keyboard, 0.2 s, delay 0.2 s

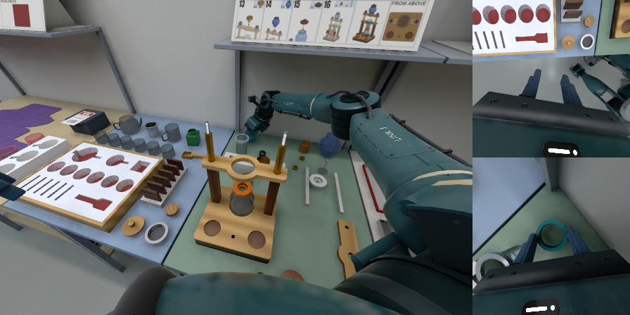R 64 456 655, -29 91 29, 71 0 70, 58. L -400 244 194, 11 98 16, 85 0 -53, 40. Base. Head -23 42. Camera 1271, 0 67 74, 100 0 0

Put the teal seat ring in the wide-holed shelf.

R> d24 r17 s20 e4 x10
